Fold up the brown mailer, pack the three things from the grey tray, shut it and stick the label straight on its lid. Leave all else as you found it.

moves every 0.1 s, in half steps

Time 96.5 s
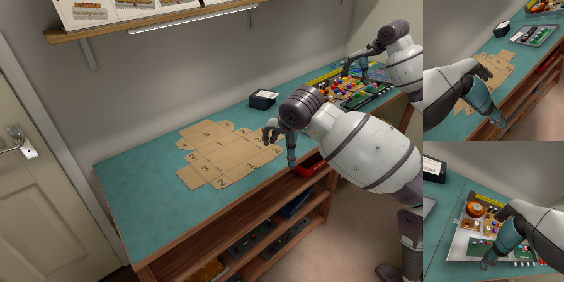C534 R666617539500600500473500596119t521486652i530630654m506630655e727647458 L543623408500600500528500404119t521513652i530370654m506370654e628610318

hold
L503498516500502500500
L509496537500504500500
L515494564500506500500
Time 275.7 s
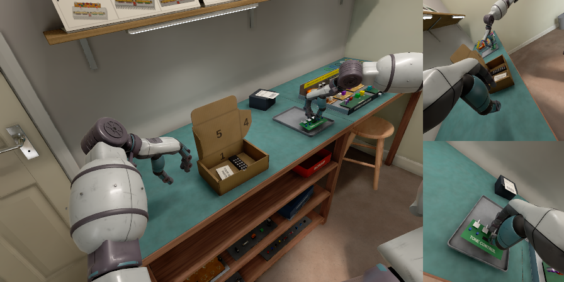C534 R605642499500600500444500583008t521545653i530573654m506574654e726583430 L458619389512599511427517434042t521473653i529410655m506411654e465607271

R485400487500496500500t502515495i499491497m500496499
R468412472t502513496i499492497e487482515
R446444454t502514495i499491497e469500520
R429472439500498500500t502516495i500490497e456518523
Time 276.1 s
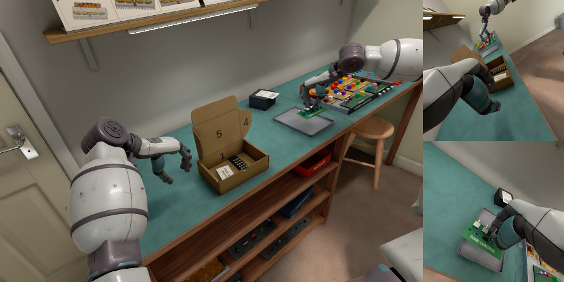C534 R597626491500600500443500582008t521545653i530574654m506574654e724579433 L458619388512599511427517434042t521473653i529410655m506411654e465607271

R419492433e446530525
R419496431500498500500e440532526
R419496431e436534525
R421496430498498500500e429534524
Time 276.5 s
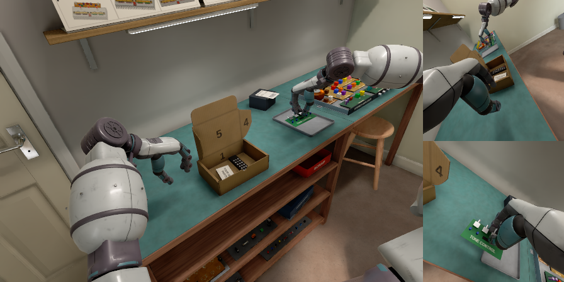C534 R580625477499600500442500581008t521545653i530574655m506574655e712586438 L458619389512599511427517434042t521473653i529410655m506411654e465607271

R419496431e426532525
R419496431500496498500
R419498433
R418496435500498500500
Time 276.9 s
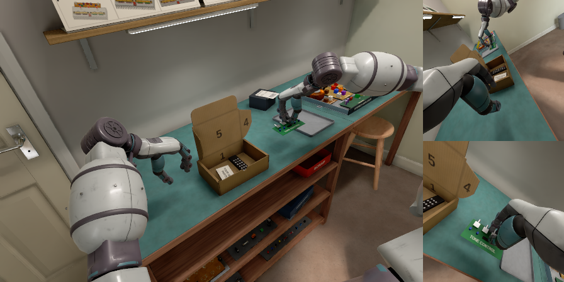C534 R563624462500600500440500580008t521545653i530574655m506574655e695593443 L458619389512599511427517434042t521473653i529410655m506411654e465607271

R414500438e409528514
R412502440500498500500e405524513
R411504444e402524510
R410506447500498500500e399524506
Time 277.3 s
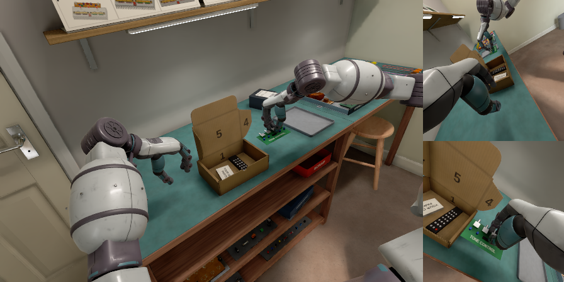C534 R544625450500600500439500580008t521545653i530574655m506574655e675599446 L458619389512599511427517434042t521473653i529410655m506411654e465607271

R408506447e398520502
R408506447500498500500e397518496
R408506449500498500500e398516492
R406508450500496502500e400514488
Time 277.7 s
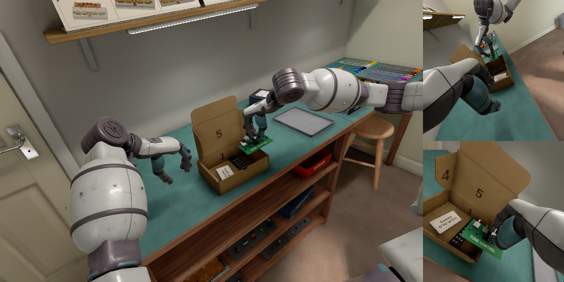C534 R525626439501600499438501579008t521545653i530574655m506574655e653602445 L458619389512599511427517434042t521473653i529410655m506411654e465607271

R408508449t502513496i499491497e401512485
R411504451t502515495i499490496e405506482
R424504458
R445504468500498500500t502514495
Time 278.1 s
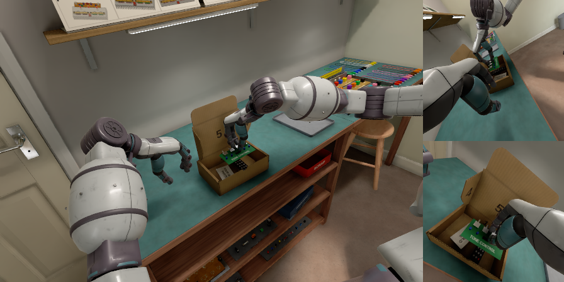C534 R509627430500600500437500578008t521545653i530574654m506574654e633604442 L458619389512599511427517434042t521473653i529410655m506411654e465607271

R472504483t502516495
R491500496t501511497i499493498m500497499
R500498500
hold
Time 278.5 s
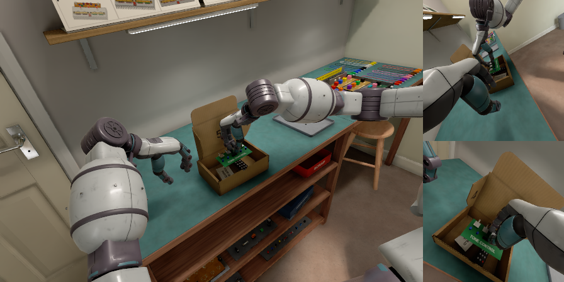C534 R505627428500600500437500577009t521545653i530574655m505574655e629604440 L458619389512599511427517434042t521473653i529410655m506411654e465607271

hold
hold
R501514504
R503528505
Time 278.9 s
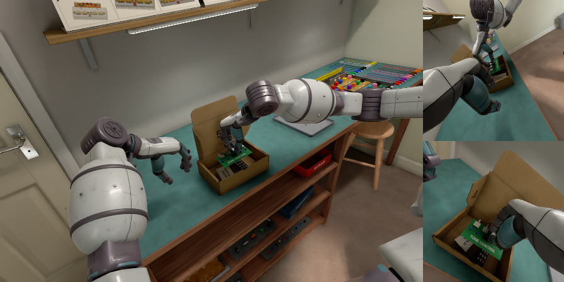C534 R505629428500600500437500577009t521545653i530574655m505574655e630605440 L458619388512599511427517434042t521473653i529410655m506411654e465607270

R503546504
R500554502e513520493
R500562500e515522491
R500558500500502502500i500491497e512522489
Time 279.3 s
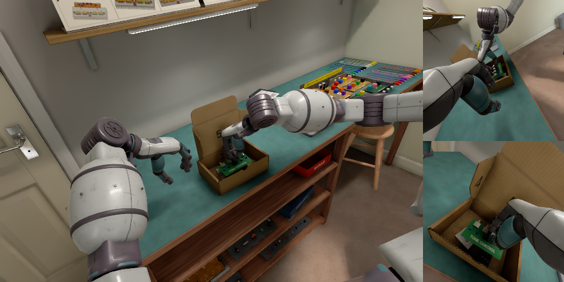C534 R505641428500600500437501577009t521545653i530574655m505574655e632609439 L458619389512599511427517434042t521473653i529410655m506411654e465607271

R502546500i500492498
R500530500
R500518500
R500514500
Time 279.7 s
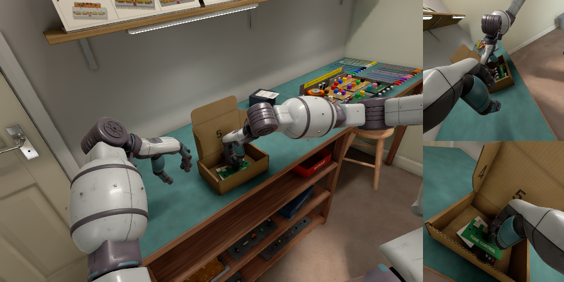C534 R505646428499600500437500578009t521545653i530574655m505574655e634612437 L458619389512599511427517434042t521473653i529410655m506411654e465607270

Rt501512496i499491496m501496498
hold
Rt501510497
Rt501505499i500495499m500497499
Rt500502499i500497499m500498499
R500506500t500501500i500499500m500499500
R500504500t500500499i500500499m500501500
Rt500499500i500501500
Ri500501500m500501500
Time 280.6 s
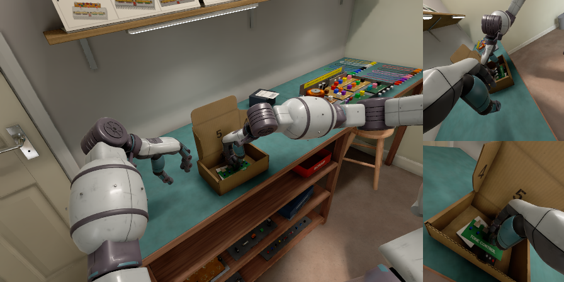C534 R505646428499600500437500578010t520545653i530575654m505576655e634613437 L458619389512599511427517434042t521473653i529410655m506411654e465607270

Rt500499500i500501500m500502500
Rt500497500i500503500m500504500
Rt500490500i500508500m500508500
Rt501485501i500513500m501511500
Rt501484501i500508500m501511500
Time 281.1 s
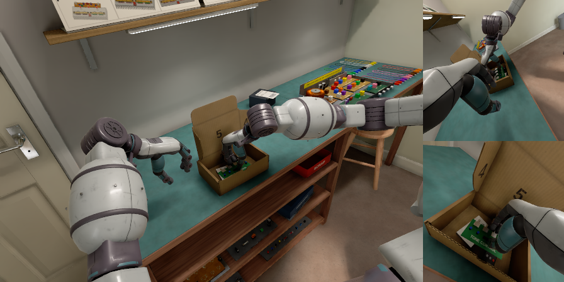C534 R505647428500600500437500578030t521534653i530585654m506584654e634613437 L458619389512599511427517434042t521473653i529410655m506411654e465607270

Rt501494501i500502501
R500490500502498500500t500498500i500499500m500504500 L502498500502502502500
R498470500505492505500t500498500i500503500m500505500 L511494502509504504500
R496446501510484510500t500497500 L519490502516506507500
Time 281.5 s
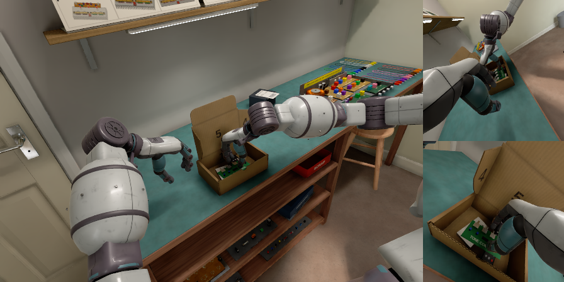C534 R505643429497600502434496575039t521529653i530587654m506591654e634612438 L459618389511598515425518436042t521473653i529410655m506411654e466607270

R498424502515476513500m499503500e526466525 L527486503524508509500
R503416505517472515500e535460530 L533484503531510510500
R512430508517468513500m500497500e546462527 L534482505535510511500
R520452508516466507500 L534484505535512513500
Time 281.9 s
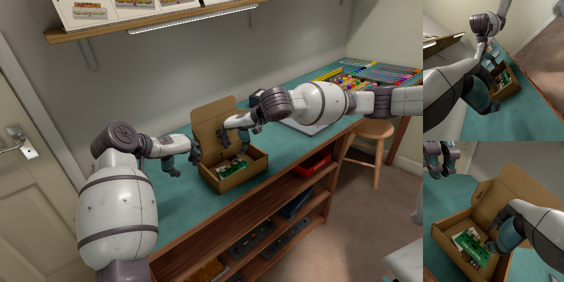C534 R506627430487598513421481558043t521527653i530589654m506592654e641605443 L465614391504593536419524446042t521473653i529410655m506411654e468611263

R529464513515464505500m500497500 L534486505533512514500
R535470513515464503500 L532488506531510512500
R538470517515464503500 L526490505526508509500
R538470515515464505500 L519492502520508506500
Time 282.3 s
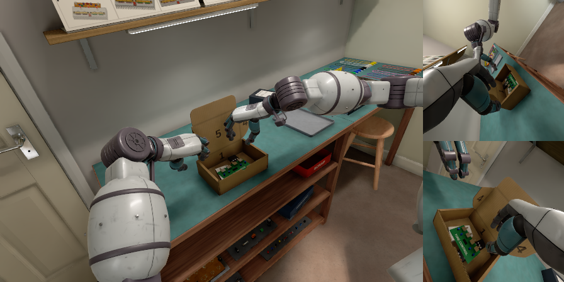C534 R512620433480596521409474533042t521527653i530589654m506590654e655598447 L471611393499584555414527458042t521473653i529410655m506411654e472616258

R538472517513464505500
R540474516513464504500e576456513
R540476518515464503500e574452512
R538478519515464503500e571454508
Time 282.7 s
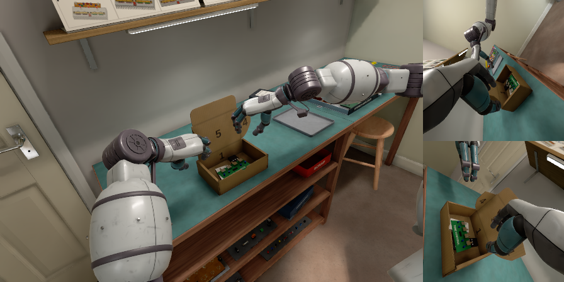C534 R520615437471592525405469505042t521527653i530589654m506590654e670590450 L472611393500582557413527460042t521473653i529410655m506411654e473618257

R537482523515464505500e570454504
R535486530515464505500e564454502
R533492534513464504500
R532496536513464504500
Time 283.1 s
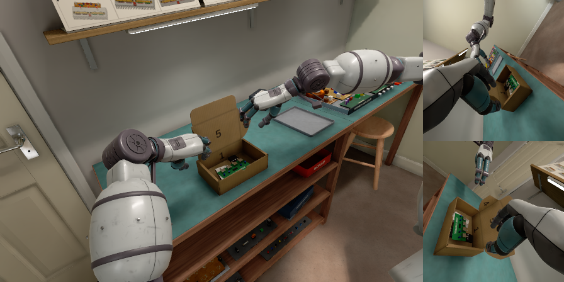C534 R527612443462588527408467476042t521527653i530589654m506589654e684580450 L472611393500582557413528460042t521473653i529410655m506411654e473618257

R532498538515464503500
R533498540515464503500
R533496540515466503500
R531498541515468503500
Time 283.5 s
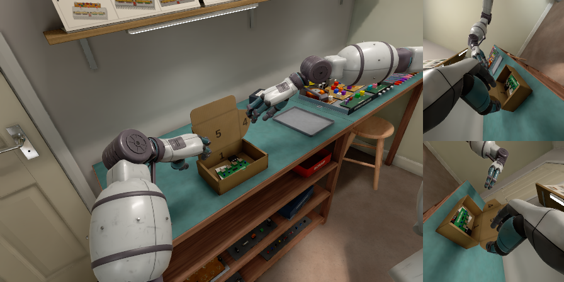C534 R534611451452584526419469450042t521527653i530589654m506589654e693572450 L472611393500582557413528460042t521473653i529410655m506411654e473618258

R525498534511472502500
R519498523509478502500
R508500511
hold
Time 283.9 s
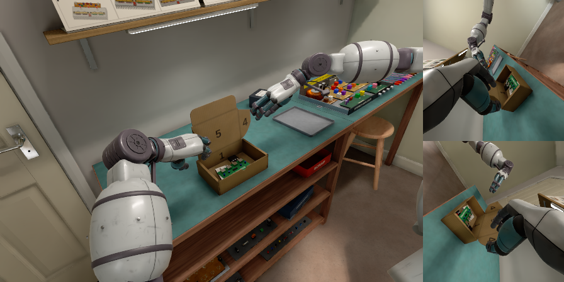C534 R537611455448582524426471439042t521527653i530589654m506589654e695574449 L472611393500583556413527460042t521473653i529410655m506411654e473618258

hold
L500500500
R500500500502498498500 L503500504
R499502504505492495500 L508500511496506499500
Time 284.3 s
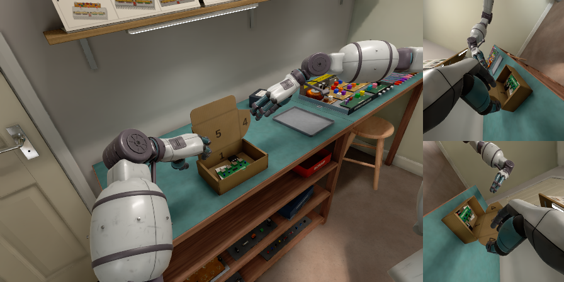C534 R537611455449582525427473438042t521527653i530589654m506589654e695574449 L472611393500583556413527460042t521473653i529410655m506411654e473618258

R495504507509484492500 L514500520489514498500
R490508510512476489500 L518500529483522497500
R488508513514470487500e456498513 L522500536479526496500
R489508515516468487500e452488516 L524500540477526496500
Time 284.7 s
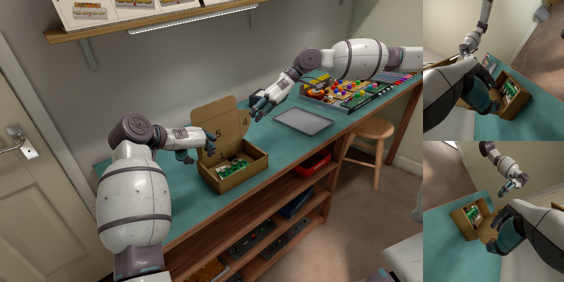C534 R535612457450584523438484423042t521527653i530589654m506589654e688574451 L477611399510589545408525471042t521473653i529410655m506411654e470615271

R491508514517468484500e450488514 L526498538477526496500
R492508512517468484500e447492513 L526498536477528496500
R493504514518468486500e447488513 L522498538479524496500
R493508514517468484500 L513500542485512495500
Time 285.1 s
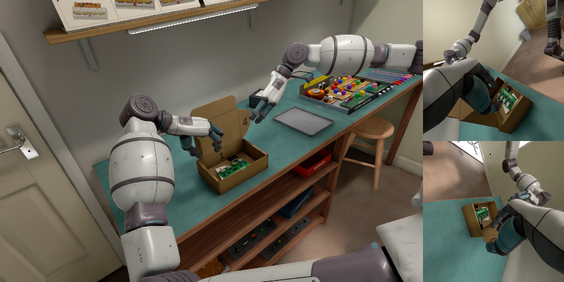C534 R533614460454586522457500410042t521527653i530589654m506589654e678572453 L482612407520594528404525484042t521473653i529410655m506411654e469611292

R491508514515468485500 L501498547491498496500
R491506514515470485500 L485500548497482495500
R492508512517470484500 L478502545499470496500
R490506510518468486500 L480502533494470501500
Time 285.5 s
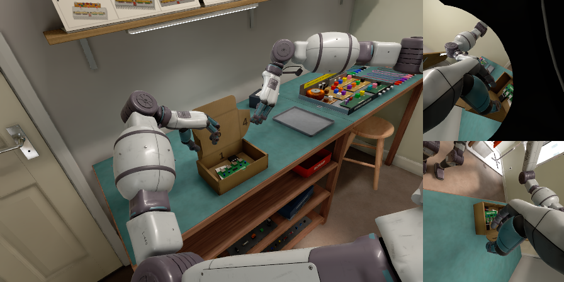C534 R532616463457588522480515403042t521527653i530589654m506589654e667570455 L479612416520594527408527471042t521473653i529410655m506411654e470610300

R482504504514474489500e450480504 L486502521489474506500
R460502494506494499500e458490502 L489504515485474509500
R444500487498510509500e469504500 L489504515485474509500
R463502487495512507500e484512499 L489504515485476509500
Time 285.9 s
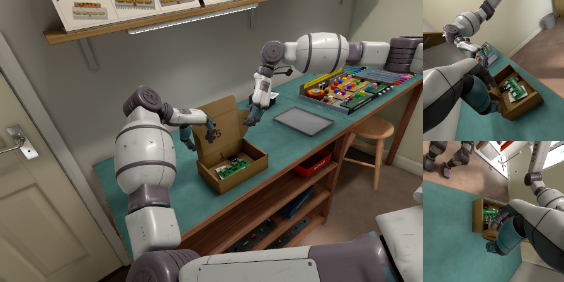C534 R524616461456587523484517403042t521527653i530589654m506589654e658568456 L476613419510598519414518452042t521473653i529410655m506411654e468608301

R487498496 L489500516485478507500
L493502514487482507500
L494502509491486506500
hold
